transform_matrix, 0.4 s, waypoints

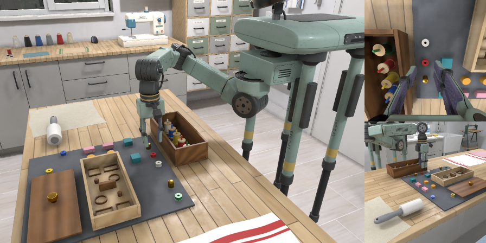R 631 6 85, 0 0 -100, 100 0 0, 40. Base. Camera 871 841 585, -35 -82 -45, -92 39 0
matrix: 0.000 1.000 -0.003 0.631 1.000 0.000 0.002 0.006 0.002 -0.003 -1.000 0.085; gripper: 0.040
base: 0.000 0.000 0.000

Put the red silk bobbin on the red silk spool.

matrix: 0.001 1.000 0.001 0.631 1.000 -0.001 0.003 0.006 0.003 0.001 -1.000 0.080
